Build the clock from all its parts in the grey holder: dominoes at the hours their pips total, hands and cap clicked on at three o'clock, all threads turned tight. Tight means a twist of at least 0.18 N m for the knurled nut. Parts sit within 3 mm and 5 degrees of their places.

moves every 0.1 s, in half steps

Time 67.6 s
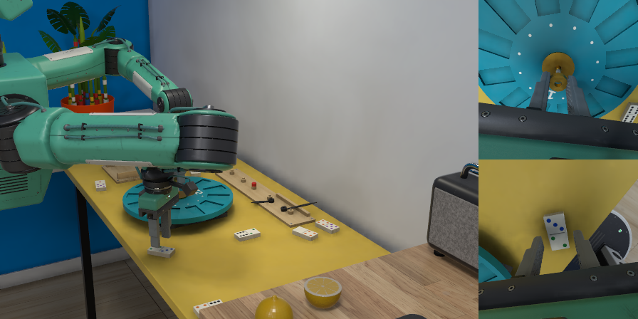C519 R457664576501600500464500407042e488576497 L460650639500600500436500577023e408580715

hold
hold
hold
hold
L499498501
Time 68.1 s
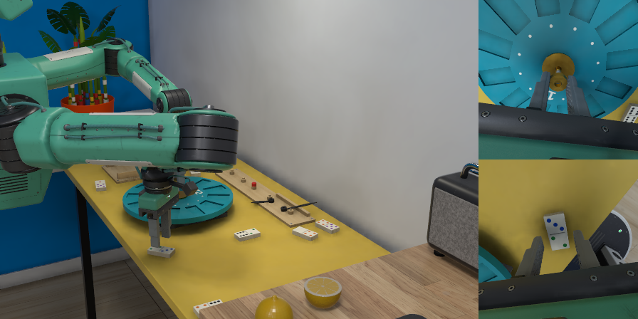C519 R457664576501600500464500407042e488576497 L460651639501600499436501577023e408580715

R499498501
hold
R499500501
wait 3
L497500500
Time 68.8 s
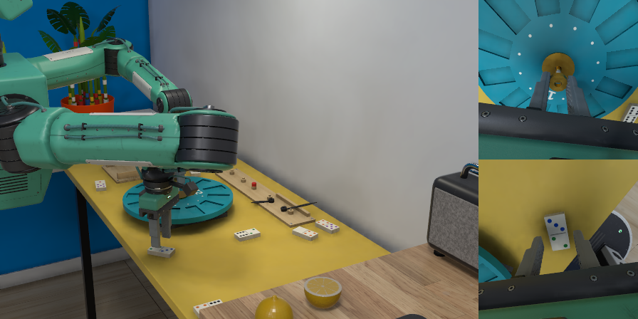C519 R457664577501600500464500407042e488576497 L460651639501600499436501577023e408580715

L497502500
L496504499
L497508500
L497510500
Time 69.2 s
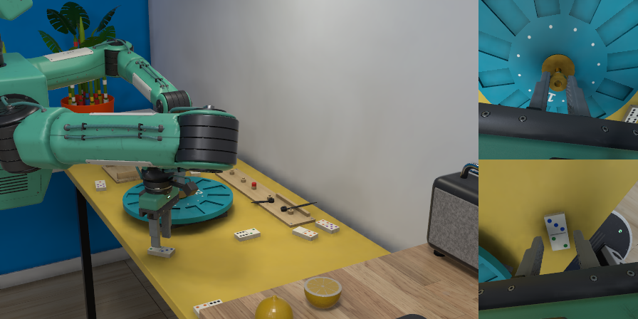C519 R457664577501600500464500407042e488576497 L460652639501600499436501577023e408580715

L497508500
L497508500
L497508500
L497510500
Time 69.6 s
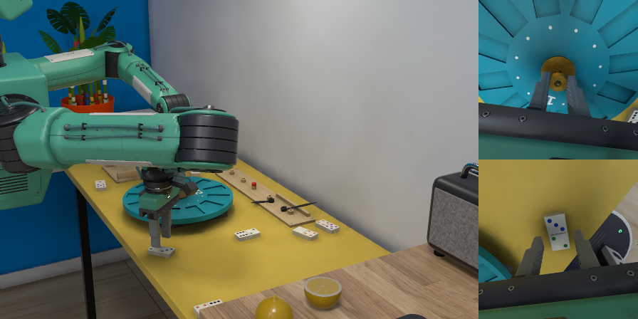C519 R457664577501600500464500407042e488576497 L460654639501600499436501577023e408582715

L497510500
L499508501
L499508501
L497508500
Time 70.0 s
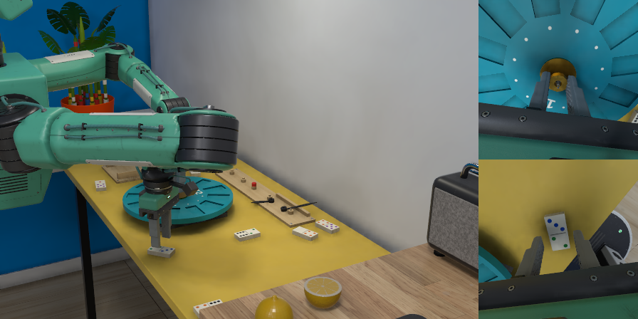C519 R457664577501600500464500407042e488576497 L460657639501600499436501577023e408583715

L497508500
L497508500
L497510500
hold
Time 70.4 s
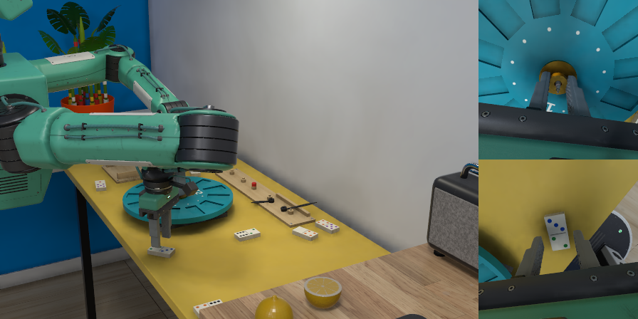C519 R457664577501600500464500407042e488576497 L460659639501600499436501577023e408585715

L497502500
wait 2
L499500501
L501500501500508500500
L501500501500546500500e501498499
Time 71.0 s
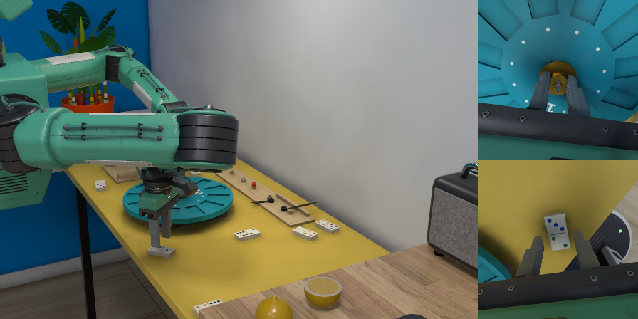C519 R457664576501600500464500407042e488576497 L460659639501600500441501581023e408585715

L500500500500588500500
L500500500500608500500
L500500500500614500500e501502499
L500500500499614499500
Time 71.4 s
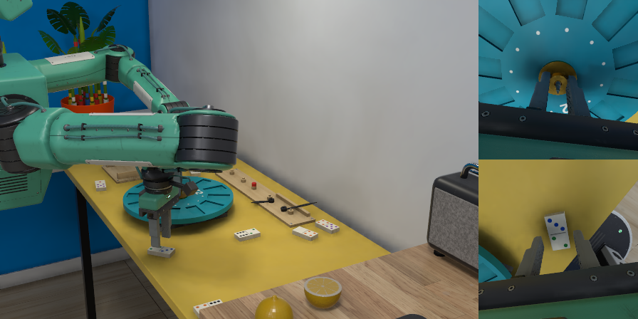C519 R457664577501600500464500407042e488576497 L460659639501600499514501599023e408584715

L499500499500614500500e501498499
L499500499500614500500
L500500497500616500500e504500496
L500500497499616501500
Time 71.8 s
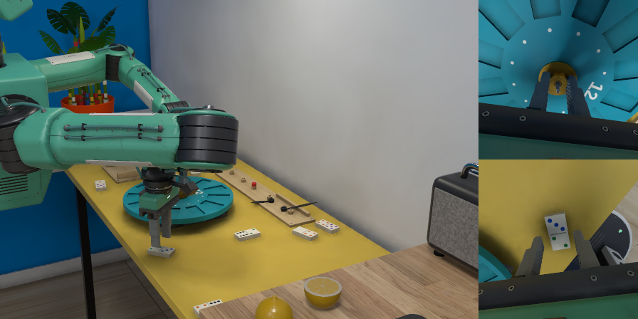C519 R457664577501600500464500407042e488576497 L460659640500600499583501556023e408584715

R497498500 L497500497499614501500e503502497
L497500497499614499500
L497500497500616500500e503500497
L497500497499616501500
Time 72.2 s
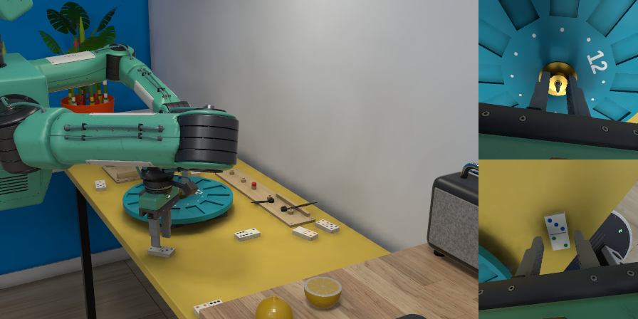C519 R457664577501600500464500407042e488576497 L460659640499600500597501476023e409584714

L497500497499614501500e503498497
L497500497499614501500
L497500497500614500500
L496500499500614500500e503504497
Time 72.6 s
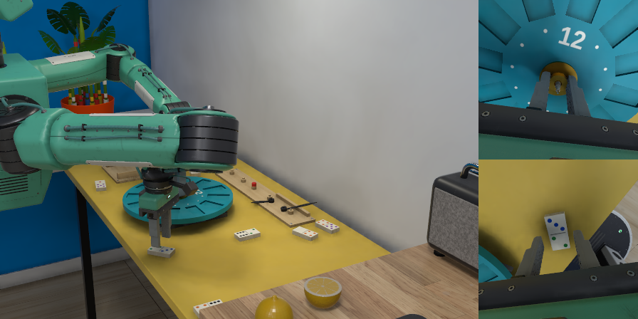C519 R457664577501600500464500407042e488576497 L461659639500600500548500413023e409584714

L496500499499614501500
L496500499499616501500e501496499
L496500499500616500500
L494500500500616500500
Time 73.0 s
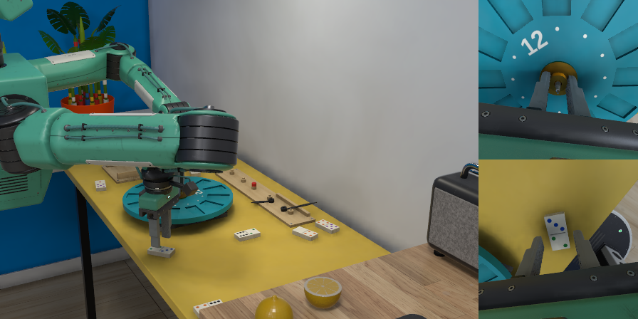C519 R457664576501600500464500407042e488576497 L461659639500600501477501403023e409583714

L496500501499606501500
L496500501501570501500
L496500501501530501500
L496500501500508500500
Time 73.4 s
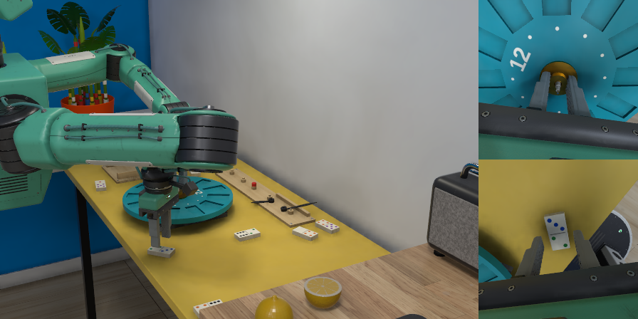C519 R457664577501600500464500407042e488576497 L460659639500600501432501427023e409584714

L496500501500502500500
hold
hold
L497500500500500500510
hold
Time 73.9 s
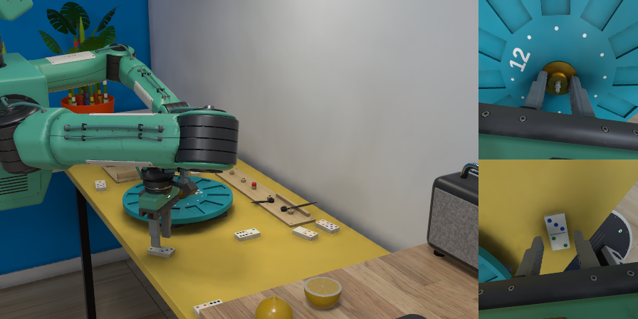C519 R457664577501600500464500407042e488576497 L460659639500600501431501427033e409584714

hold
hold
L497496500500476500500e501496499
L497496500500432500500
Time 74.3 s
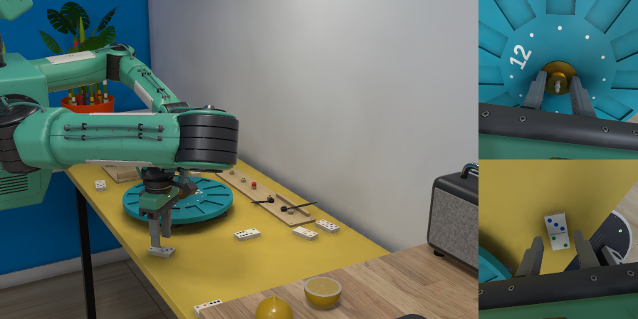C519 R457664577501600500464500407042e488576497 L460659639500600501441501419033e409584714

L499496501500400500500e500496500
L499498501500390500500
L499496501500388500500
L497498500500388500500e500502500
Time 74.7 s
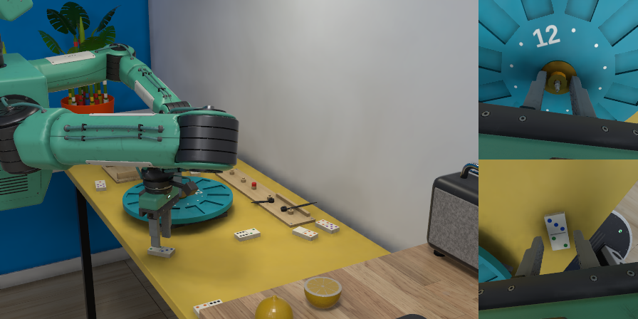C519 R457664577501600500464500407042e488576497 L460659639499600500518500402033e409584714

L497498500501388499500
L497498500501388499500
L497498500500388500500e500502500
L497498500500388500500
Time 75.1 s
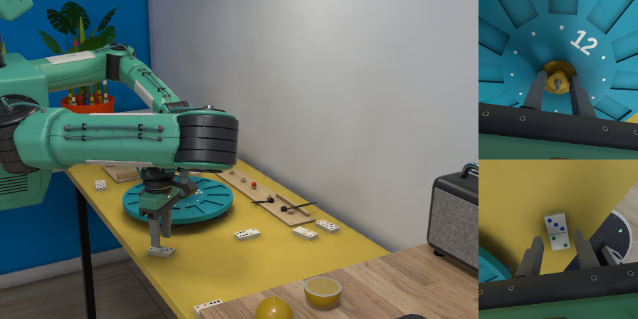C519 R457664577501600500464500407042e488576497 L460659639499600500578500438033e409584714

L499498499500390500500
L497500500500388500500e500502500
L499500501500388500500
L499498501500388500500
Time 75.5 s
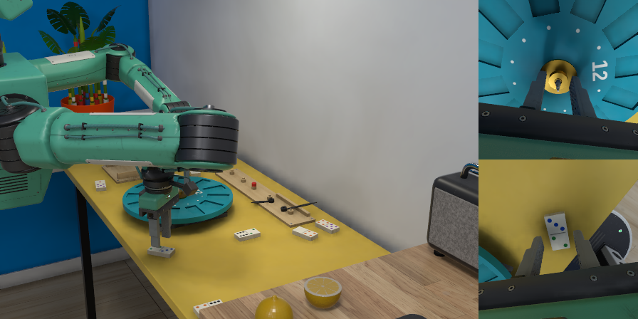C519 R457664577501600500464500407042e488576497 L460659639499600499597501525033e409584714

L497498500500388500500e499498501
L497498500501388499500
L497498500501388499500
L499498501500388500500
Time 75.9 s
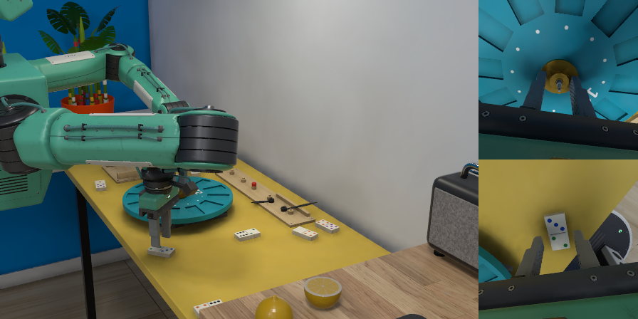C519 R457664577501600500464500407042e488576497 L460659639501600499547500588033e409584714

L499498501500388500500e501500499
L497498500500388500500
L497498500500388500500
L497500500499388499500e500502500
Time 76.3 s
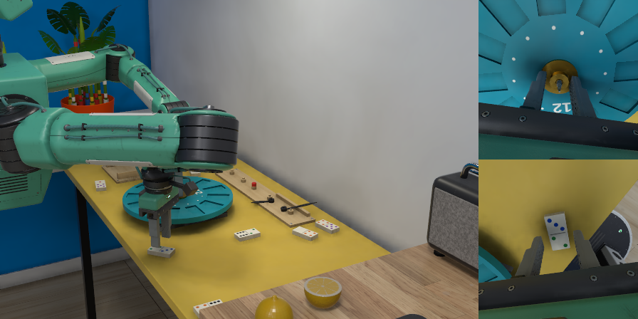C519 R457664577501600500464500407042e488576497 L460659639501600500467501595033e409584714

L499500501499388499500
L497498500500390500500
L497498500500388500500e501502499
L497498500500388500500
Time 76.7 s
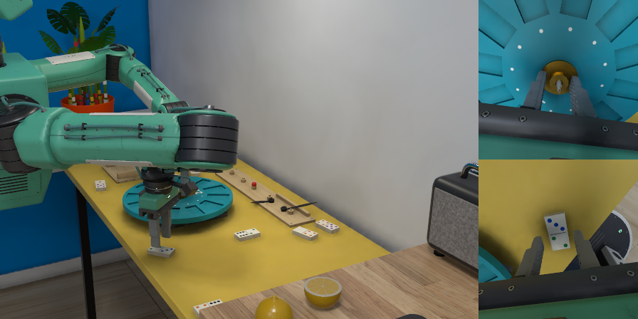C519 R457664577501600500464500407042e488576497 L460659639501600500413501550033e409584714

L497498500500388500500
L499498501500388500500e503500497
L499500501501412499500
L497498500501456499500
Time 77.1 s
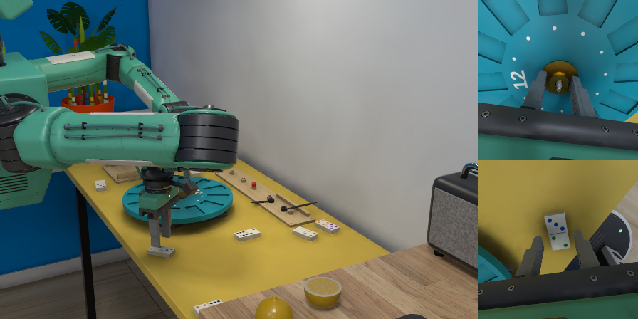C519 R457664577501600500464500407042e488576497 L460659639501600501404501473033e409584714

hold
hold
L499498501500502500467
hold
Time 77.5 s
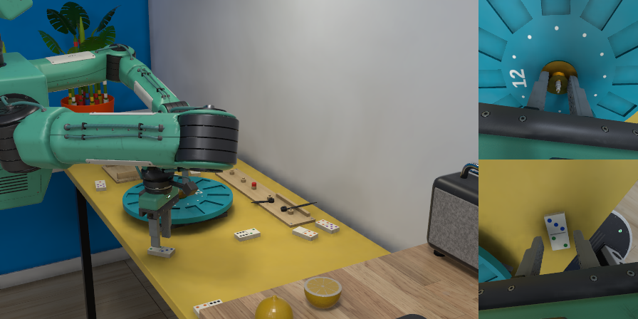C519 R457664577501600500464500407042e488576497 L460659639500600501404501472027e409584714

hold
hold
L497498500500508500500
L497498500500546500500
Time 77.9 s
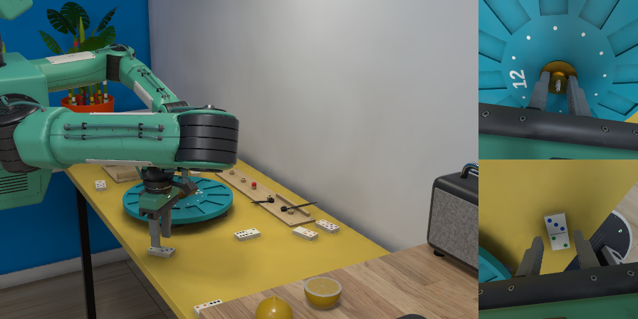C519 R457664577501600500464500407042e488576497 L460659639500600501403501478025e409584714

L497498500500586500500
L497498500500608500500e499500501
L497498500499612501500
L500498500499614501500e500498500
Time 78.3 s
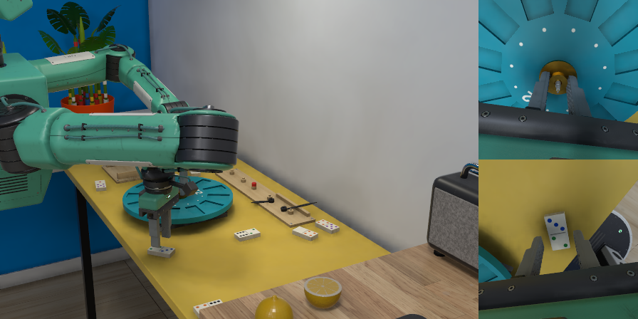C519 R457664577501600500464500407042e488576497 L460659639501600500415501553025e409584714

L500498500500614500500
L499500499500614500500
L497498500500614500500e499500501
L499498499500612500500
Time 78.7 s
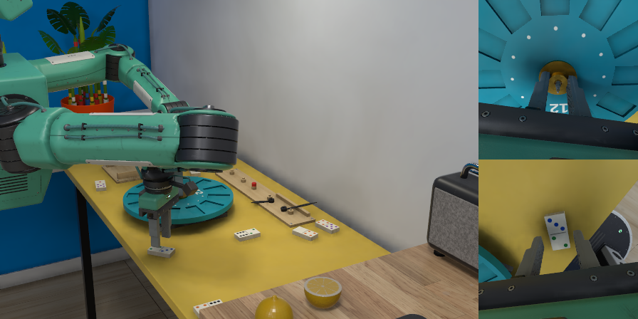C519 R457664577501600500464500407042e488576497 L460659639501600499482501598025e408584715

L499498499500612500500e501498499
L499498499500614500500
L499500499500614500500
L499500499499614501500e501498499
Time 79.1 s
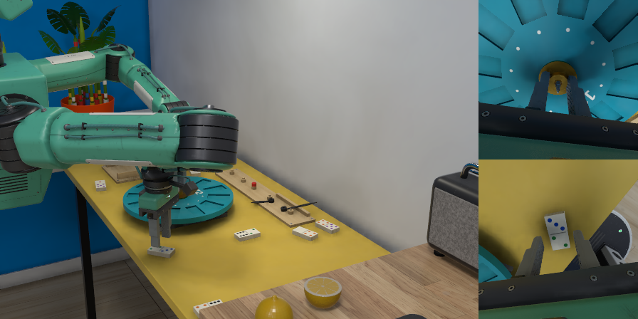C519 R457664577501600500464500407042e488576497 L460659640500600499560501580025e408584715

L497498497499614501500
L497498497500614500500
L497498497499612499500
L497498497497612500500e501500499
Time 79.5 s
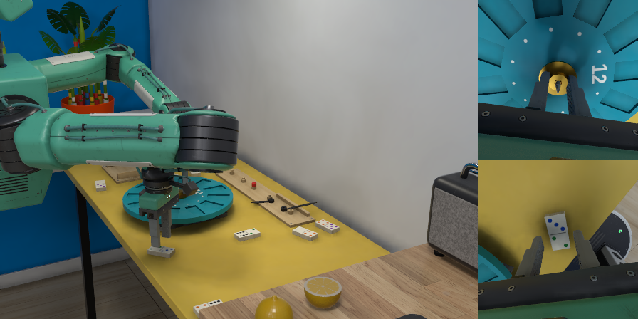C519 R457664577501600500464500407042e488576497 L460659640500600499600500509025e409584714

L497498497499614501500
L497498497500614500500
L497498497500614500500e503504497
L497498497500614500500
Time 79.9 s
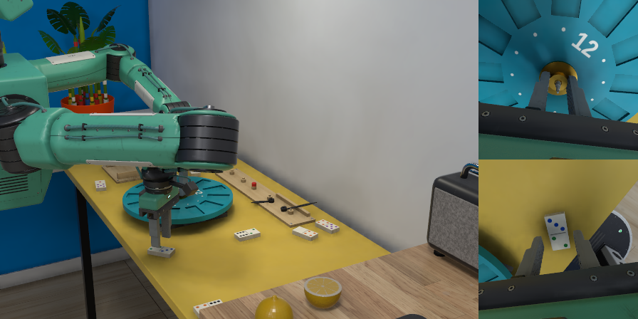C519 R457664577501600500464500407042e488576497 L460659639499600500574501432025e409584714

L496498499499614501500e501496499
L496498499499614501500
L496498499500614500500
L497498500500614500500e501502499
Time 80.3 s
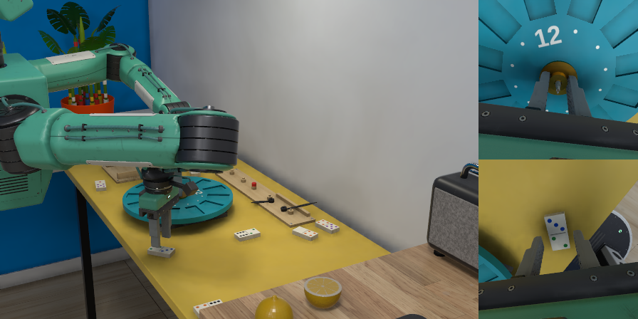C519 R457664577501600500464500407042e488576497 L460659639500600501499501400025e409583714

L497498500500612500500
L497498500500606500500
L497498500500592500500e500496500
L496498501500556500500
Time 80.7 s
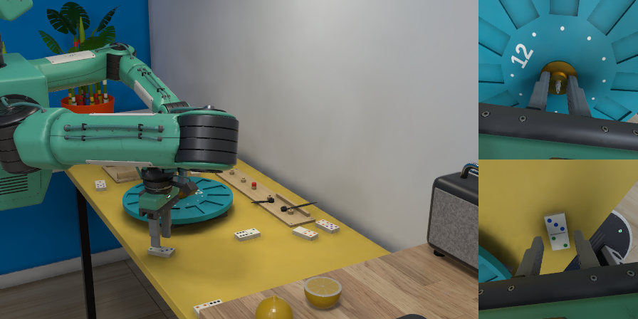C519 R457664577501600500464500407042e488576497 L460659639500600501434501425025e409583714

L496498501500522500500
hold
hold
L497498500500500500510
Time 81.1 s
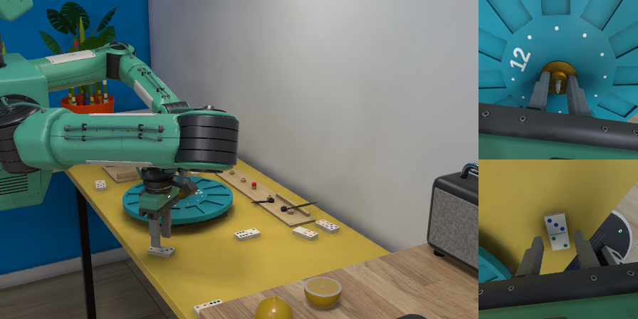C519 R457664577501600500464500407042e488576497 L460659639501600501431501428026e409583714

L497498500500500500509
hold
hold
L499500501500492500500
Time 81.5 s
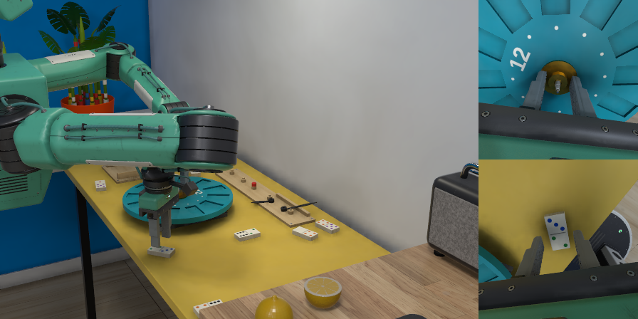C519 R457664577501600500464500407042e488576497 L460659639500600501431501427034e409583714

L499500501500454500500
L497498500500412500500
L497498500500392500500e501502499
L497498500500388500500
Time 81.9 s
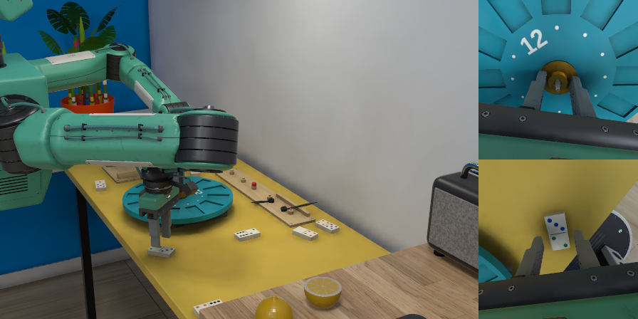C519 R457664577501600500464500407042e488576497 L460659639499600500487500401034e409583714

L497498500500388500500
L499498501500388500500e500500500
L499498501501388499500
L497498500501388499500
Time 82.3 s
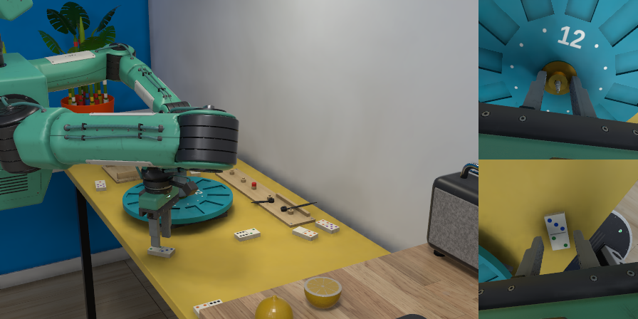C519 R457664577501600500464500407042e488576497 L460659639499600500564501423034e409583714

L496498499500388500500e500502500
L497498500500388500500
L500498500500388500500
L499498501500388500500e499502501
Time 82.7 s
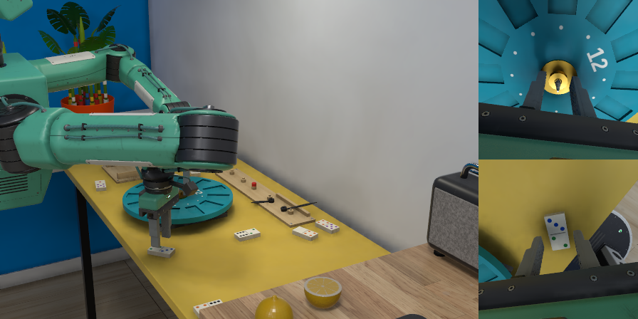C519 R457664577501600500464500407042e488576497 L460659639499600499600501495034e409584714

L499498501500388500500
L497498500500388500500
L497498500500388500500e500500500
L497500500501388499500
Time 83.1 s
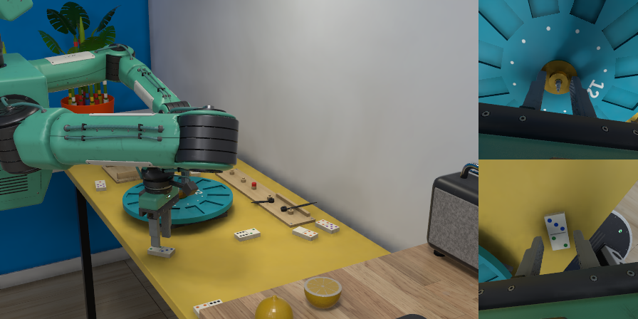C519 R457664577501600500464500407042e488576497 L460659639500600499572501570034e408584714

L497500500501388499500
L497498500500390500500e500502500
L499498501500388500500
L499498501500388500500e501500499
